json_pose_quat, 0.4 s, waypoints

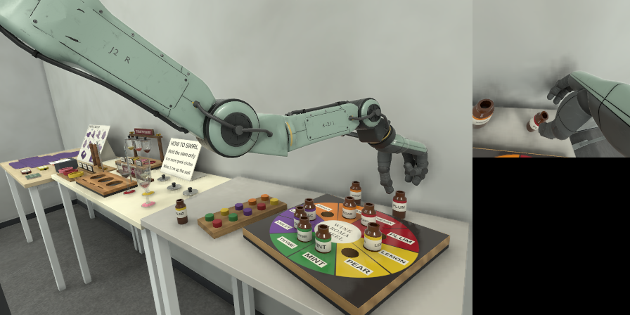R 878 170 103, 17 1 -98, 98 7 17, 59, tips 20 17 149, 31 95 150, 8 95 150, -13 48 80. Base. Camera 307 -401 384, 19 95 -24, 97 -22 -8
{"arm": {"position": [0.878, 0.170, 0.103], "rotation": [0.059, 0.679, 0.729, 0.064], "gripper": 0.059, "thumb": [0.020, 0.017, 0.149], "index": [0.031, 0.095, 0.150], "middle": [0.008, 0.095, 0.150], "ring": [-0.013, 0.048, 0.080]}, "base": [0.000, 0.000, 0.000]}

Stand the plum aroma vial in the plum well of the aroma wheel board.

{"arm": {"position": [0.877, 0.171, 0.080], "gripper": 0.048, "thumb": [0.020, 0.023, 0.149], "index": [0.030, 0.090, 0.150], "middle": [0.008, 0.089, 0.150]}}
